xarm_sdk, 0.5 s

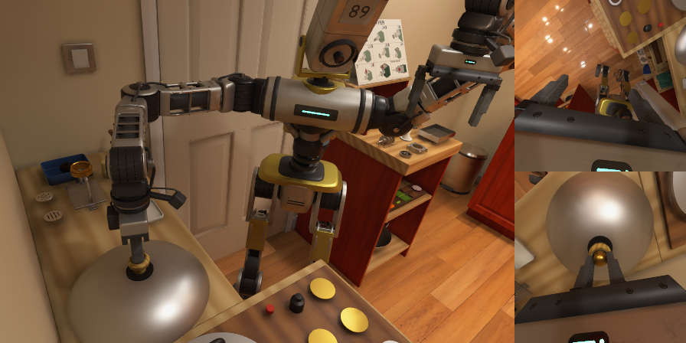R 537 -326 120, 0 0 -100, 88 48 0, 24. L 335 226 431, 0 0 -100, 0 -100 0, 110. Base. Camera 1012 -55 656, -84 -8 -53, -16 98 10
right.set_servo_cartesian([536.8, -325.6, 120.4, 179.8, 0.2, 118.5])
right.set_gripper_position(185)
left.set_servo_cartesian([334.6, 226.1, 431.0, -180.0, -0.1, 0.1])
left.set_gripper_position(850)
base.move(0.0, 0.0, 0.0)

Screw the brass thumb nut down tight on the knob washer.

right.set_servo_cartesian([536.9, -325.6, 117.4, 179.8, 0.1, 53.3])
right.set_gripper_position(3)
left.set_servo_cartesian([334.7, 226.0, 430.6, -180.0, -0.1, 0.1])
base.move(-0.2, -0.1, 0.0)
